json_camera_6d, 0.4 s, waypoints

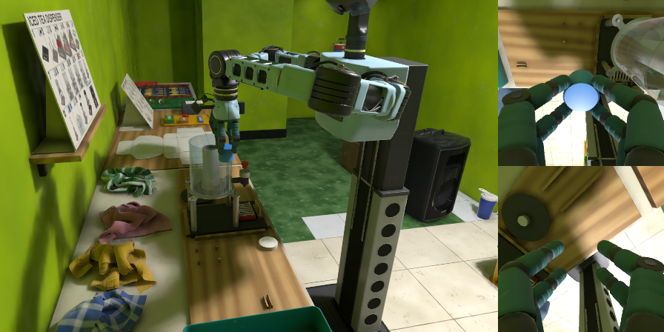R -108 -147 1484, -2 92 40, 46 -35 82, 36, tips 19 -26 132, 19 26 131, -19 26 131, -19 -26 131. L -62 -53 1018, -2 92 39, -22 -39 90, 22, tips 19 19 130, 19 -19 130, -19 -18 130, -19 18 130. Base. Camera 1484, 2 -92 -40
{"right": {"position": [-0.108, -0.147, 1.484], "rotation": [-0.888, -0.198, 0.414, 0.459, -0.348, 0.818], "gripper": 0.036, "thumb": [0.019, -0.026, 0.132], "index": [0.019, 0.026, 0.131], "middle": [-0.019, 0.026, 0.131], "ring": [-0.019, -0.026, 0.131]}, "left": {"position": [-0.062, -0.053, 1.018], "rotation": [-0.976, 0.069, -0.206, -0.216, -0.388, 0.896], "gripper": 0.022, "thumb": [0.019, 0.019, 0.130], "index": [0.019, -0.019, 0.130], "middle": [-0.019, -0.018, 0.130], "ring": [-0.019, 0.018, 0.130]}, "base": [0.000, 0.000, 0.000]}

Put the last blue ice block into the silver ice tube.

{"right": {"position": [-0.108, -0.147, 1.485], "rotation": [-0.888, -0.198, 0.414, 0.459, -0.348, 0.818], "gripper": 0.036, "thumb": [0.019, -0.026, 0.132], "index": [0.019, 0.026, 0.131], "middle": [-0.019, 0.026, 0.131], "ring": [-0.019, -0.026, 0.131]}, "left": {"position": [-0.110, -0.138, 1.117], "rotation": [-0.976, 0.069, -0.205, -0.215, -0.393, 0.894], "gripper": 0.007, "thumb": [0.018, 0.009, 0.127], "index": [0.019, -0.003, 0.124], "middle": [-0.019, -0.002, 0.124], "ring": [-0.019, 0.003, 0.124]}, "base": [0.000, 0.000, 0.000]}
